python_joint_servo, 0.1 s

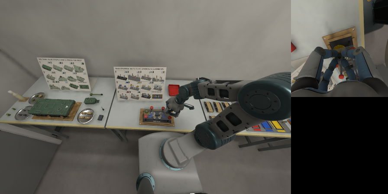R joints 71 -88 -5 148 -8 30 -89, 332 -44 105, 7 15 -99, -37 92 12, 22, tips 0 -21 157, 21 0 157, 0 20 157, -21 0 157. Torso joints 573. Base. Camera 12 158 755, 58 -4 -82, -7 -100 0
arm.servo_j([1.243, -1.543, -0.084, 2.580, -0.147, 0.532, -1.558])
arm.gripper.move(0.022)
arm.move_thumb(0.000, -0.021, 0.157)
arm.move_index(0.021, 0.000, 0.157)
arm.move_middle(0.000, 0.020, 0.157)
arm.move_ring(-0.021, 0.000, 0.157)
torso.move(0.573)
base.move(0.000, 0.000, 0.000)

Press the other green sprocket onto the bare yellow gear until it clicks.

arm.servo_j([1.251, -1.546, -0.075, 2.578, -0.151, 0.522, -1.563])
arm.gripper.move(0.007)
arm.move_thumb(0.000, -0.014, 0.154)
arm.move_index(0.010, -0.001, 0.152)
arm.move_middle(0.000, 0.010, 0.152)
arm.move_ring(-0.011, -0.001, 0.153)
